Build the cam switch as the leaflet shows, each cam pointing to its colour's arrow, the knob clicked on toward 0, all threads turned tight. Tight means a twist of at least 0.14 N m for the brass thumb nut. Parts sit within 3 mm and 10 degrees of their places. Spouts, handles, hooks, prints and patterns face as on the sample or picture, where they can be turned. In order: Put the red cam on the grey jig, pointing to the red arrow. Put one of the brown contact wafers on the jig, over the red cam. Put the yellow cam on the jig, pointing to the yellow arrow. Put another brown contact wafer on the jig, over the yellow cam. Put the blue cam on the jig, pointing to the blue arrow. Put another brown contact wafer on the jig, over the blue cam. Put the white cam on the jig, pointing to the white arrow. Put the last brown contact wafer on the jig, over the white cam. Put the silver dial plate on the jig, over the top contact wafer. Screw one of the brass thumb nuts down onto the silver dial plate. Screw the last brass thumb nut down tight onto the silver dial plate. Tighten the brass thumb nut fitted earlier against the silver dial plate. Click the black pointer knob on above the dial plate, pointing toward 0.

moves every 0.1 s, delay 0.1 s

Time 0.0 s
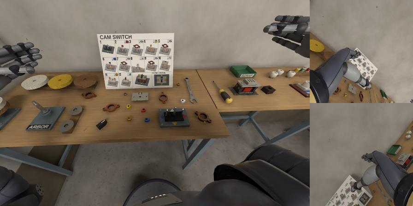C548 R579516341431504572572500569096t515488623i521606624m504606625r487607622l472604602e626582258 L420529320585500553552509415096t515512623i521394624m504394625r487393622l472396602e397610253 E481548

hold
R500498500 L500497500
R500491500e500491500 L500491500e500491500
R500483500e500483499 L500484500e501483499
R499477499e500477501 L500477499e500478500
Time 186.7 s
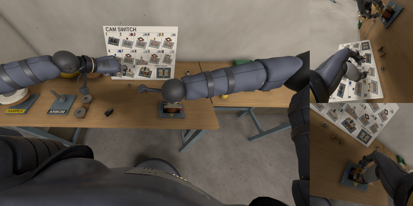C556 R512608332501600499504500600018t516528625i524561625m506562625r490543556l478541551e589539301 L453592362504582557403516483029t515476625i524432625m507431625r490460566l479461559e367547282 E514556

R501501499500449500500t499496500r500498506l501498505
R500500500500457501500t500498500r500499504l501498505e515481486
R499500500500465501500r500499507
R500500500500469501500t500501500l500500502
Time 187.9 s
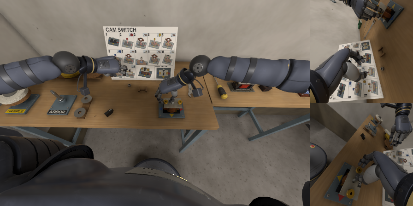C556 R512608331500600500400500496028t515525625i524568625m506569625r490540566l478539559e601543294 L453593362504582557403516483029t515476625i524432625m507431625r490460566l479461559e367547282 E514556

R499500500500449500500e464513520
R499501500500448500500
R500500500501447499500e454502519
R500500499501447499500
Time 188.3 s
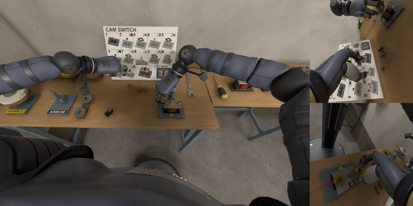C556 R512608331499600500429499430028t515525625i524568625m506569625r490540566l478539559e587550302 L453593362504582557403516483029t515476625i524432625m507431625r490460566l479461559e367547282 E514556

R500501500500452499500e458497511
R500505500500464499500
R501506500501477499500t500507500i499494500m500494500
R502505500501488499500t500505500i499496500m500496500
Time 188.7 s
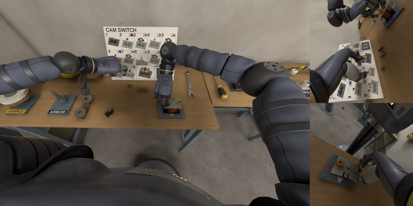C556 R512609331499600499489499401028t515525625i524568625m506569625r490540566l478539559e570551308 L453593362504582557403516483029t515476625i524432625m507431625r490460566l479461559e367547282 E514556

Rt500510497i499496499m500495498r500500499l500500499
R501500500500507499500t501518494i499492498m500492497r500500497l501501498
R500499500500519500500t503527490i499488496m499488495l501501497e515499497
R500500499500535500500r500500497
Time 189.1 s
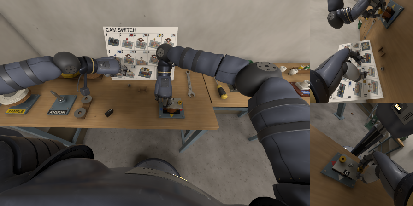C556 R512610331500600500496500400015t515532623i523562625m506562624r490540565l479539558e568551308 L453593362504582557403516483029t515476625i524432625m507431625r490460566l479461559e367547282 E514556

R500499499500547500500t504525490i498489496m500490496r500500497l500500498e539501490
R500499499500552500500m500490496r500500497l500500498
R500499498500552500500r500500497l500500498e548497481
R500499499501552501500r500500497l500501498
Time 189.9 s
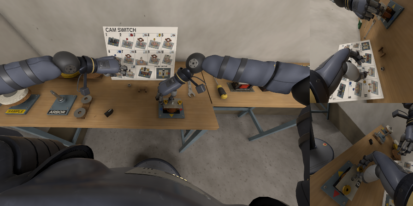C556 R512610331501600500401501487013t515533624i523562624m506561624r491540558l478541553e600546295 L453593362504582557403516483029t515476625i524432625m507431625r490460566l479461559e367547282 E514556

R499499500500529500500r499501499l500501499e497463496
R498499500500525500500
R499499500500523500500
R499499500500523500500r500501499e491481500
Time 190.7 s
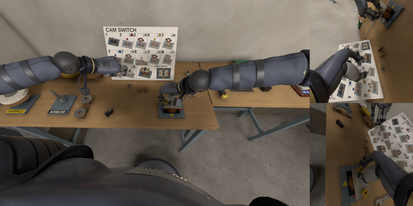C556 R512610331500600499424500565013t514533624i523561625m506561624r490542556l478542551e600528292 L453593362504582557403516483029t515476625i524432625m507431625r490460566l479461559e367547282 E514556

R499499501500541499500e487517512
R499499501500549499500e475512518
R499499502501552500500
R500499502501552499500e458510522
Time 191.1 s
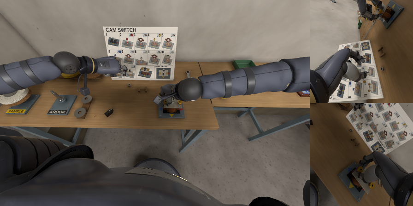C556 R512610331500600499471501596013t514533624i523561625m506561624r490542556l478542551e595535297 L453593362504582557403516483029t515476625i524432625m507431625r490460566l479461559e367547282 E514556

R500499502500553499500e456508520
R500499502500547499500
R500499501500534499500t505525490r500501500
R501499501500520499500
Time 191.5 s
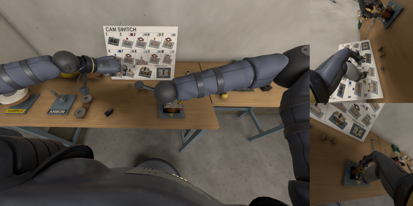C556 R512610331499600500543500590013t514533624i523561625m506561624r490542556l478542551e579538305 L453592362504582557403516483029t515476625i524432625m507431625r490460566l479461559e367547282 E514556

R501499501500509499500
hold
hold
hold
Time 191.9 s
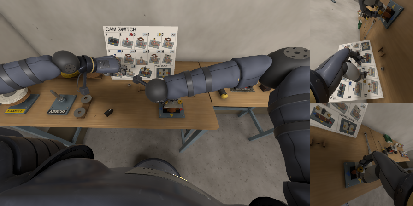C556 R512610331499600501559500581013t514533624i523561625m506561624r490543556l478542551e575540307 L453592362504582557403516483029t515476625i524432625m507431625r490460566l479461559e367547282 E514556

R500496500499496500500t503515495i499494498m500494498
R499494500499489500500t500501500i500499500m500499500
R499494500500473500500t500498500i500501500m500501500e519489493
R500495499500457500500t500498500i500502500m500502500e533486487
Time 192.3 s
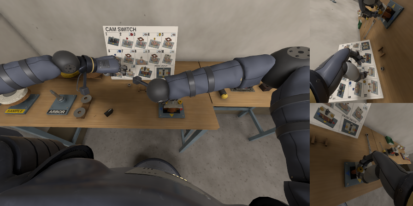C556 R512609331499600500552500585014t515532624i524562625m506562625r490543556l478542551e576540306 L453592362504582557403516483029t515476625i524432625m507431625r490460566l479461559e367547282 E514556

R501498498500449499500t500497499i500504500m500503499e542488482
R502501498500447500500t500494500i500505500m500505499r500499502l500499501
R502501499500447500500t500495500m500505500r500497503l500498503e542492476
R502500500500450500500r500498506l501498506
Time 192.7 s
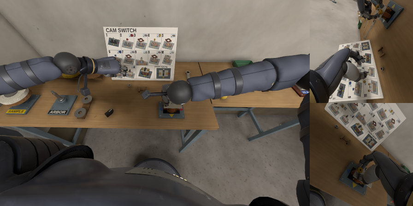C556 R512609331500600500484500599023t514528624i524566625m506566624r490543557l478542551e593536299 L453593362504582557403516483029t515476625i524432625m507431625r490460566l479461559e367547282 E514556

R502500500499458500500i500501501m501501501r500499505l500499504
R501500500499467501500i500501501r500499504l500500502e506479491
R501500501499472501500i500501500r500499503l500500502
R501500501500473501500r500500502
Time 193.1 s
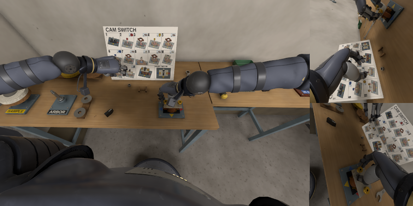C556 R512609330501600500432501573028t514525624i524568625m506569625r490540562l478540556e601529292 L453593362504582557403516483029t515476625i524432625m507431625r490460566l479461559e367547282 E514556

R500500501500474500500r500500502e502504500
R500500502501475500500t501500501l501500501e509526501
R501500501500475500500r500500501
R502500500500474500500
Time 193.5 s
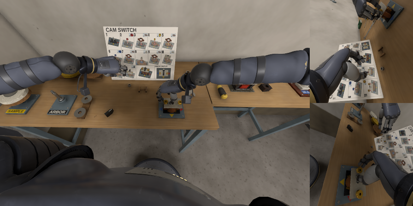C556 R512609331501600500407500538029t515525624i524569625m507569625r490540565l478540558e602530292 L453593362504582557403516483029t515476625i524432625m507431625r490460566l479461559e367547282 E514556

R500500499500467500500l500499501
R500500500500460500500
R500500501500454500500t499499500e478526516
R500501501500450500500
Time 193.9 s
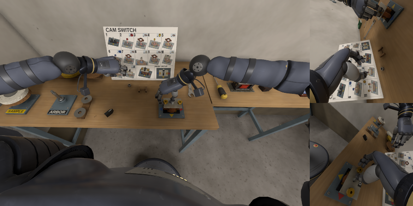C556 R513609331501600500400501490028t516526625i524569625m507569625r490540566l479539559e601545295 L453593362504582557403516483029t515476625i524432625m507431625r490460566l479461559e367547282 E514556

R500500501500448500500e459511522
R500500501500447500500
R499500500500447500500e453501518
R499501500500447499500
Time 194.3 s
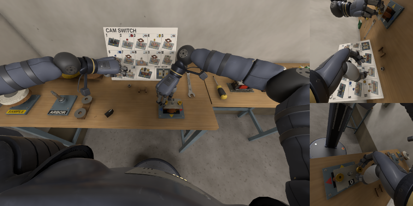C556 R513609332500600500435500424029t515525625i524569625m507569625r490540566l479539559e585552303 L453594362504582557403516483029t515476625i524432625m507431625r490460566l479461559e367547282 E514556

R500502501501456499500
R500505501501470499500t500502500m500499500e475497505
R501505500501482499500t500506500i500492500m500491500
R501502500501490499500i500489500m500489500
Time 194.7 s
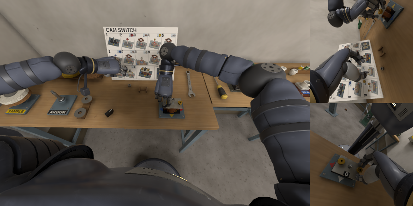C556 R512610332499600500492500400028t515526625i524569625m507569625r490540566l479539559e570551308 L453593362504582557403516483029t515476625i524432625m507431625r490460566l479461559e367547282 E514556

R501501500500501499500t500505500i500493500m500494500
R501500501500511499500t500505500i500499500m500500499
R501500501500526500500t501507498i499497499m499495498
R501501500501541500500t502516494i498491497m499489496r500501498l500501498e535501492
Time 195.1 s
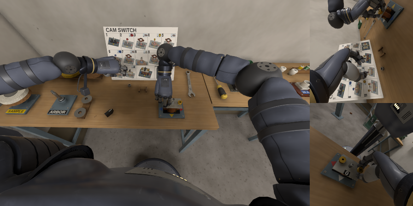C556 R512610332500600500493500400016t514531625i524562626m507563626r490540566l479539559e569551308 L453593362504582557403516483029t515476625i524432625m507431625r490460566l479461559e367547282 E514556

R502500499500550500500t503525490i497485495m499484494r500500497l501500497
R502500499500552500500t503526489i498485494m499485493r500500497l501501497e548497483
R501500500500552501500r500500497l501501497
R501500500501552500500r500500497
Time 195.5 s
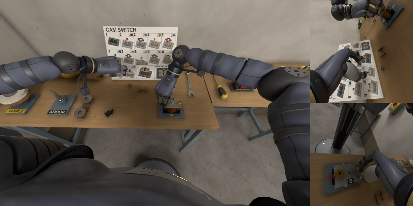C556 R512610331501600500432500427012t514533624i524560625m506561626r490540563l479539557e585551303 L453593362504582557403516483029t515476625i524432625m507431625r490460566l479461559e367547282 E514556

R501499499501552500500i497487495r500500497l500500498e538482478
R501499499500551501500t505525490r500500497l500500498
R500500499500544501500e517461486
R500499499501534500500i497486495r500501498l500501498
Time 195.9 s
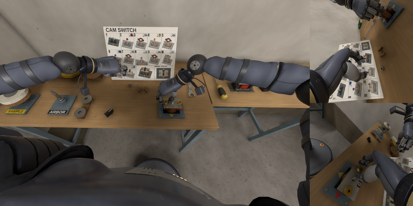C556 R512611331501600500400501495012t514534624i525560625m505561625r490540560l479540554e601545294 L453593362504582557403516483029t515476625i524432625m507431625r490460566l479461559e367547282 E514556

R500499499501527500500
R500500499500524500500
R500500498500523500500r499501498l500501499e491474499
R500500498500524500500e499494499
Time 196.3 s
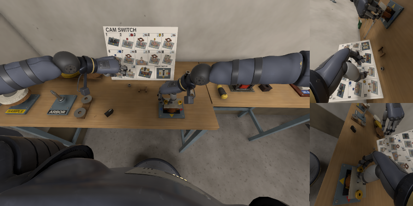C556 R512610331500600500408500538012t514533624i525560625m505560625r491541558l479541552e600528292 L453593362504582557403516483029t515476625i524432625m507431625r490460566l479461559e367547282 E514556

R500500498499525500500e506514500
R500499498500526500500r500502499
R500500498500528500500
R499500499500536500500
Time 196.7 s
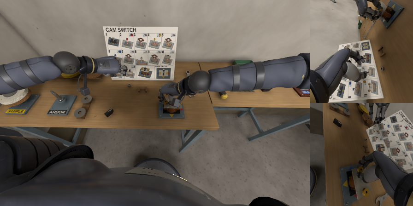C556 R512611331500600499424500565011t514534624i525560625m505560625r490542556l478542551e601530292 L453593362504582557403516483029t515476625i524432625m507431625r490460566l479461559e367547282 E514556

R498499499500545500500t505524490i496485494
R498499499500550500500e470511520
R498499500500552500500
R498499500500553499500e453508523
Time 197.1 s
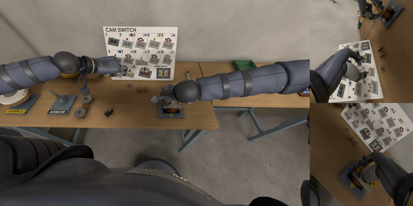C556 R512610331499600500481500598011t514534624i525560625m505560625r490543556l478542551e594537298 L453593362504582557403516483029t515476625i524432625m507431625r490460566l479461559e367547282 E514556

R498499500499551499500
R498499500500540499500
R499499500500526499500
R499499500499514499500
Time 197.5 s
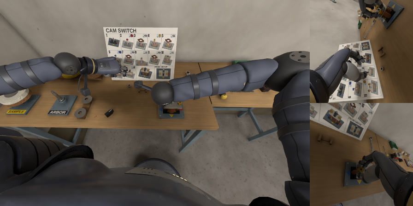C556 R512611331499600500549500587011t514533624i525560625m505560625r490543556l478542551e578543306 L453594362504582557403516483029t515476625i524432625m507431625r490460566l479461559e367547282 E514556

Re495498501
Le500503499
hold
hold
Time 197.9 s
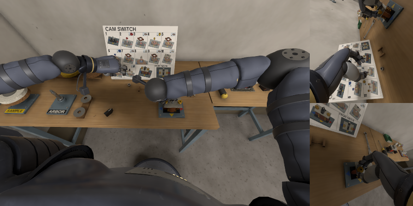C556 R512610331500600500559500581011t514533624i525560625m505560625r490543556l478542551e574541307 L453592362504582557403516483029t515476625i524432625m507431625r490460566l479461559e367547282 E514556

R499496499500495500500t505521492i497488495m501490495
R499494499500488500500t502508498i499495499m501496499
R499494500500472500500t500499500i500501500m500501500
R499495499500457500500t499498500i500501500m499501500
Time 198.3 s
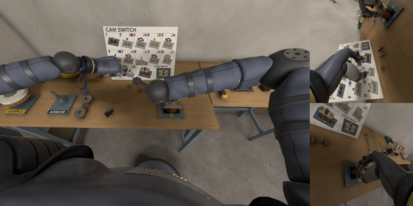C556 R512610331500600500552500585013t515533624i525561625m505561626r490543556l478542551e576541306 L453593362504582557403516483029t515476625i524432625m507431625r490460566l479461559e367547282 E514556

R501496498500449500500t499498499i500503499m499502499e543489481
R502499499500447500500t499497500i500504500m500503499e546489477
R502500499499447500500t500494500i500507500m501506499r500499502l500500502
R501500499499449500500i499505500m501505500r500498506l501498505e532491479
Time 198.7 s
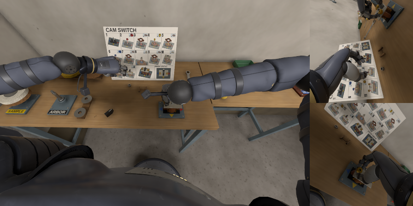C556 R512609331500600500494500600018t514530624i525563625m504564625r490543556l478542551e593536299 L453593362504582557403516483029t515476625i524432625m507431625r490460566l479461559e367547282 E514556

R501500500500458501500t501497500i499503500m501503500r500498504l500499503e518483485
R501501500500467501500r500497504l501498505
R501500500499471500500r500498504
R501500501499472500500
